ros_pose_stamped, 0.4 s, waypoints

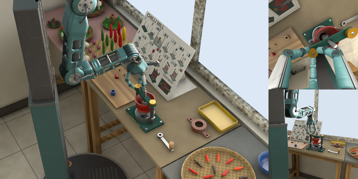R 315 87 166, 2 -9 -100, -57 -82 6, 24, tips 0 -21 151, 18 10 151, -18 10 152. Base. Camera 38 -1448 1590, 12 72 -68, 99 -17 0
pose: {position: {x: 0.3151, y: 0.0870, z: 0.1658}, orientation: {x: 0.954, y: -0.295, z: 0.025, w: 0.038}}
gripper: {position: 0.0243}
thumb: {thumb_x: 0.0000, thumb_y: -0.0208, thumb_z: 0.1511}
index: {index_x: 0.0176, index_y: 0.0101, index_z: 0.1513}
middle: {middle_x: -0.0176, middle_y: 0.0102, middle_z: 0.1516}
base: {forward: 0.0000, left: 0.0000, turn_left: 0.000}

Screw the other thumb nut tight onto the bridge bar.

pose: {position: {x: 0.3145, y: 0.0881, z: 0.1666}, orientation: {x: 0.945, y: -0.323, z: 0.031, w: 0.034}}
gripper: {position: 0.0268}
thumb: {thumb_x: 0.0000, thumb_y: -0.0217, thumb_z: 0.1511}
index: {index_x: 0.0186, index_y: 0.0106, index_z: 0.1513}
middle: {middle_x: -0.0187, middle_y: 0.0107, middle_z: 0.1516}
